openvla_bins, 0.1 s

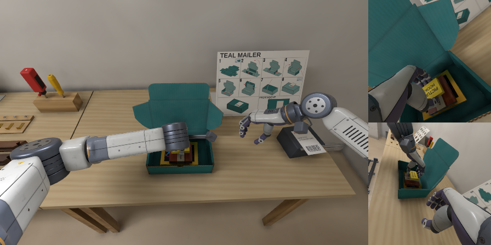R 233 52 635, -17 72 67, -81 -49 32, 35, tips 15 22 125, 21 72 125, 4 72 126, -13 73 122, -28 75 109. L -9 91 696, 0 67 74, 1 74 -67, 40, tips 15 -18 124, 21 -73 125, 4 -73 125, -12 -73 122, -27 -69 109. Base. Head 0 48. Camera 652, 0 -67 -74

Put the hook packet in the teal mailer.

128 128 128 128 128 128 94 128 128 128 128 128 128 128 128 128 128 128 128 128 128 128 128 130 131 128 128 128 66 128 128 128 128 128 128 128 128 128 128 128 128 128 128 128 128 128 128 128 128
